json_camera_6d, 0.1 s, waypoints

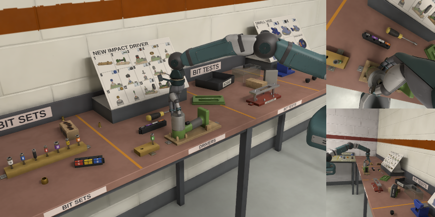R 61 29 1377, 18 96 -22, -19 25 95, 57, tips 15 10 124, 22 82 126, 4 83 125. Base. Camera 690, -4 -92 -40
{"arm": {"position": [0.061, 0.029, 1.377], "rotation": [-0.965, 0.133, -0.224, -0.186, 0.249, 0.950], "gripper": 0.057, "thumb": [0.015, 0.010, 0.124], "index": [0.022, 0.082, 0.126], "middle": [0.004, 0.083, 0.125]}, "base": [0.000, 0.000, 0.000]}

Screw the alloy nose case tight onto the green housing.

{"arm": {"position": [0.066, 0.028, 1.377], "rotation": [-0.915, -0.122, 0.385, 0.347, 0.250, 0.904], "gripper": 0.043, "thumb": [0.015, 0.024, 0.123], "index": [0.021, 0.074, 0.125], "middle": [0.004, 0.077, 0.124]}, "base": [0.000, 0.000, -0.001]}
